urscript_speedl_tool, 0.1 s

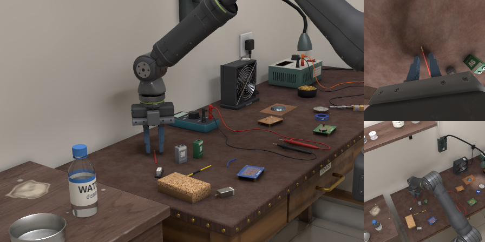R -89 533 1428, 0 100 0, 100 0 9, 24. Camera 1313, -1 31 95, 100 3 0

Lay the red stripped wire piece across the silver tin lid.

speedl(in_tool([-0.002, 0.003, 0.023, 0.00, 0.00, 0.00]), a=5)
rq_move(199)
